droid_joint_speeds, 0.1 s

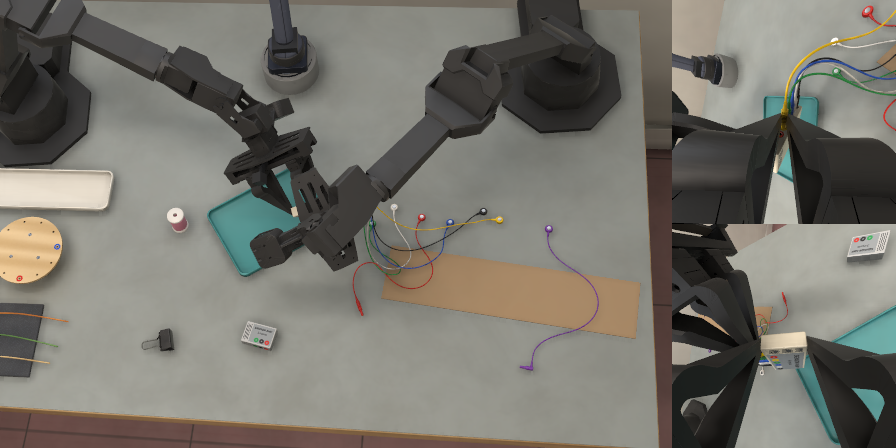R joints 67 21 87 -28 36 -90, 338 31 138, 49 44 -75, 4 -88 -48, 39. L joints 43 49 38 33 117 -16, 344 70 135, -64 -6 -77, 71 35 -61, 4. Camera 1062 192 1541, -44 -7 -90, 2 100 -9

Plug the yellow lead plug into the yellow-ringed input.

[-0.01, 0.00, 0.00, 0.00, 0.00, -0.02, 0.47, 0.01, 0.06, -0.09, 0.02, 0.00, 0.00, 1.00]
